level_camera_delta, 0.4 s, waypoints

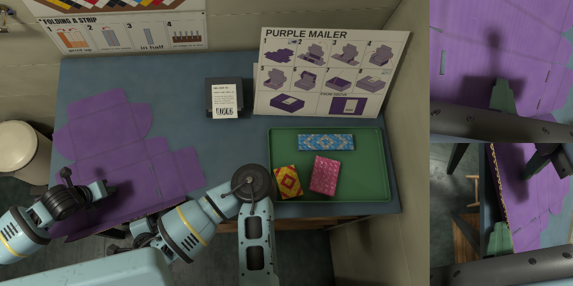R -216 1075 110, -22 80 57, -28 -61 74, 0. L -332 1108 204, 34 89 32, 85 -43 29, 0. Base. Camera 1945, -1 95 30, 100 1 0

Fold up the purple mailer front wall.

R487493537496500499501 L500513497499500501500 B500500500
